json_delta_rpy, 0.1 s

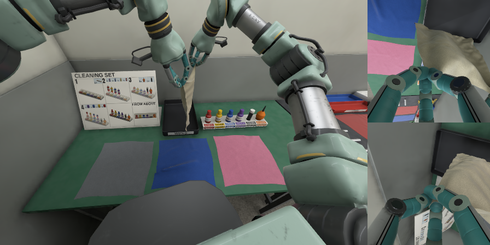R 672 -249 318, 50 17 -85, -75 57 -33, 0, tips 0 -1 145, 10 -5 148, 6 9 145. L 491 -131 321, 13 -33 -94, 89 46 -3, 0, tips 0 4 148, 7 -3 148, -2 -7 146. Base. Head -17 43. Camera 106 -26 506, 70 -22 -69, -30 -96 0

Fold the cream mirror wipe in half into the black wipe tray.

{"right": {"position": {"x": 6.3, "y": -0.5, "z": -0.1}, "rotation": {"roll": -1.0, "pitch": -0.8, "yaw": 1.4}, "grip": 0.32}, "left": {"position": {"x": 3.5, "y": -6.4, "z": -0.4}, "rotation": {"roll": 0.0, "pitch": 0.4, "yaw": 1.5}, "grip": 0.30}}
